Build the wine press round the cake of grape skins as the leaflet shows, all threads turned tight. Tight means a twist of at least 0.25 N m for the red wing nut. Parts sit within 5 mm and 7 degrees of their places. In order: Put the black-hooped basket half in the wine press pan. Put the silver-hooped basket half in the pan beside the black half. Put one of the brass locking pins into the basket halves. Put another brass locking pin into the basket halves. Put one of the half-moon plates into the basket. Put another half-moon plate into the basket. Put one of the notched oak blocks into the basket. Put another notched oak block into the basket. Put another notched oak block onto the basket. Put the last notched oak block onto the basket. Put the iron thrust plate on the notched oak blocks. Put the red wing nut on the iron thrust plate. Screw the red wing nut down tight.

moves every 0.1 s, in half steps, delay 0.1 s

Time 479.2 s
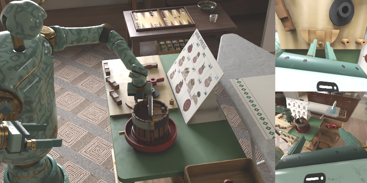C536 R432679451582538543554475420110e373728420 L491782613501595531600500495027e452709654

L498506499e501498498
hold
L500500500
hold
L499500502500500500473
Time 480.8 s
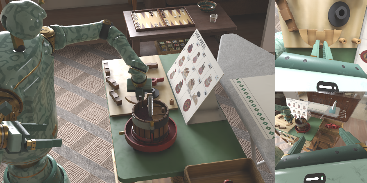C536 R432679451582538543554475420110e373728420 L491774613502595531600500495012e452703655

hold
L500496500
L499486502500508500500
L499470502500518500500
L500452500500528500500
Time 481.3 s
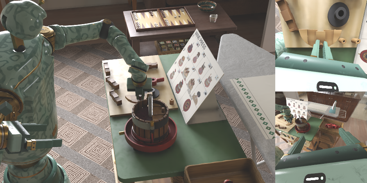C536 R432679451582538543554475420110e373728420 L491772613503595531600500491012e452701656

L503438500500534500500
L503432500500538500500
L501430498500538500500
L498432493500538500500
L496436486500538500500
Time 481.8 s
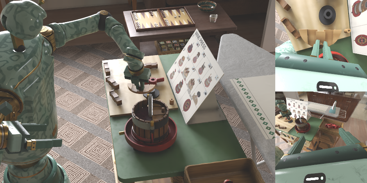C536 R432679451582538543554475420110e373728420 L492756613512595528592500460012e449691660

L491442474500538500500
L487448460502538501500
L483460449502538501500
L478472442500538500500
L475482437500540500500
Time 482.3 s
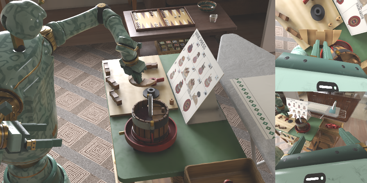C536 R432679451582538543554475420110e373728420 L489743603521595523572500431012e451684658

L475488437500538500500
L476492435500538500500
L476494435499538502500
L476496435499538502500
L474496434498540499500
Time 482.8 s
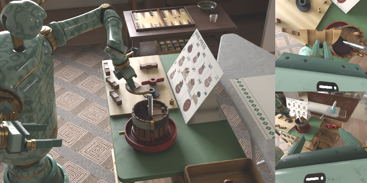C536 R432679451582538543554475420110e373728420 L482740586527595514544501410012e457683649

L474496434498540499500
L477498434500538500500
L486500433499538502500
L500504435499538502500
L524510452499540502500
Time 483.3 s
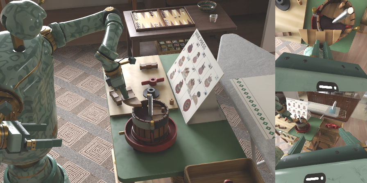C536 R432679451582538543554475420110e373728420 L477740569530595503510500400012e462683638

L546516476500538500500e502506494
L553518492498526499500
L546514502498514499500
L529508503498506499500
hold
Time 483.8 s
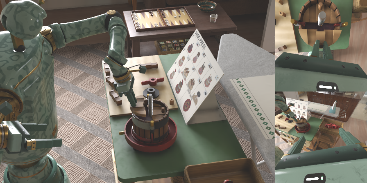C536 R432679451582538543554475420110e373728420 L487744564530595496485500401012e463685638

hold
hold
L507504501
L514510502498500499500
L512514502
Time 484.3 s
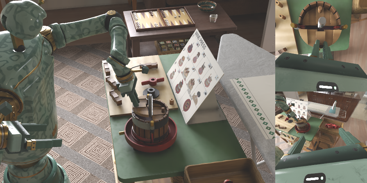C536 R432679451582538543554475420110e373728420 L489745564530595495485500401012e463686638

L504514501
L500516500
L499520502
L499526502
L500530500
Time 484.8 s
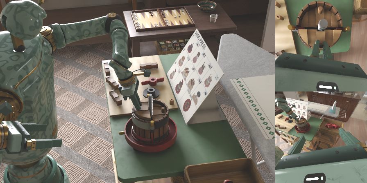C536 R432679451582538543554475420110e373728420 L490750564531595495485499401012e463689638

L500526500
L497520500
L499512502
L500508500
hold
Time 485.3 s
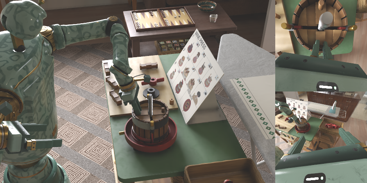C536 R432679451582538543554475420110e373728420 L490755564531595495485499401012e463692638

hold
L497500500500500500510
L497500500500500500507
L500500500
L500500500
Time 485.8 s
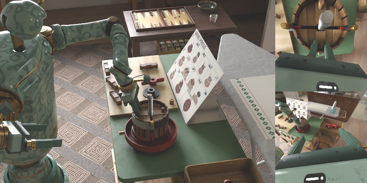C536 R432679451582538543554475420110e373728420 L490756564531595495485500401019e463692638

L500498500
L499486502
L499470504
L500452518498498499500
L502442538500496497500
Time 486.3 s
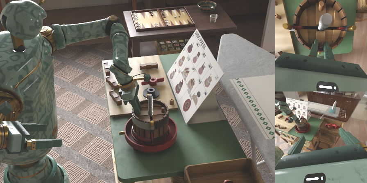C536 R432679451582538543554475420110e373728420 L490752565531595495485500401019e462689640

L503462571500496497500
L504490598500494497518
L504510610500494497500
L504518610500494497500
L504522610501492496500
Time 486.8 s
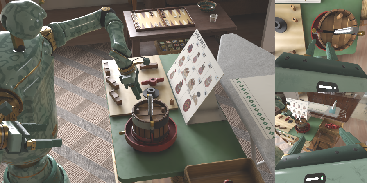C536 R432679451582538543554475420110e373728421 L491747587534594496490499401037e450688660

L504522613501492496500
L506522612501492496500e425504565
L506522612501492496500
L504520610500494497500
L503520612500494497500
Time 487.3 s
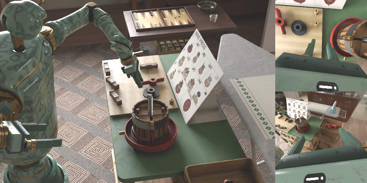C536 R432679451582538543554475420110e373728420 L493753616537593498496500400037e429691677

L504522610501492496500
L504522610501492496500
L505520609503492497500
L506520612501492496500
L506522612501492496500
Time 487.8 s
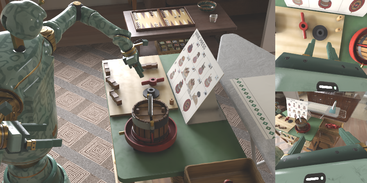C536 R432679451582538543554475420110e373728420 L494759645540592501503500400037e412693684

L504522610501494496500
L506520612501494496500
L504520610501492496500
L504520610501492496500
L506522612501492496500
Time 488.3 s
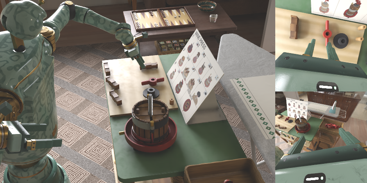C536 R432679451582538543554475420110e373728420 L496765674543590504509500400037e404693686

L506524612501492496500
L504528605501494496500
L502534575501496498500
L502536541501496498500
L501524514
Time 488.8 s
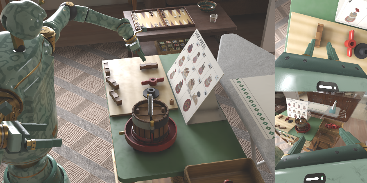C536 R432679451582538543554475420110e373728420 L497772699545589506514500401037e406694686

L500508503
hold
hold
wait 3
L500500497
hold
